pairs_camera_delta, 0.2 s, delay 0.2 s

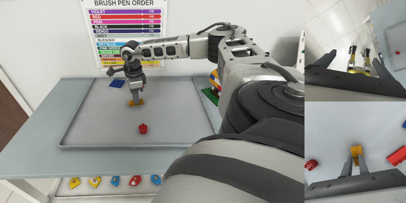R -71 -12 642, 0 76 65, -27 -63 73, 19. L -360 49 34, 0 76 65, 60 -52 61, 110. Base. Head -53 41. Camera 446, 0 -76 -65

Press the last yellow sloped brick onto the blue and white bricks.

R: position x=+0 y=+1 z=+1 rotation rx=+0.0 ry=+0.4 rz=+0.3 grip=-19 | head pan=+0.1 tilt=+0.0
